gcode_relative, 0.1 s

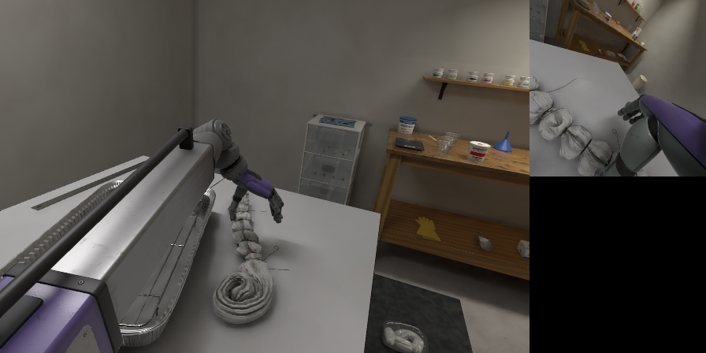R 590 641 82, 0 0 -100, 99 -17 0, 91, tips 15 -5 122, 21 100 120, 4 101 122, -13 101 120, -28 99 100. Camera 310 9 477, 39 83 -39, 92 -39 9

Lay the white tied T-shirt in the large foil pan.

G91 G1 X-2.5 Y-0.6 Z-4.2 A0.0 B0.0 C0.0 S89.7
M100 (thumb) -0.3 2.1 0.3
M100 (middle) 0.0 -2.5 0.0
M100 (ring) 0.0 -1.5 0.0
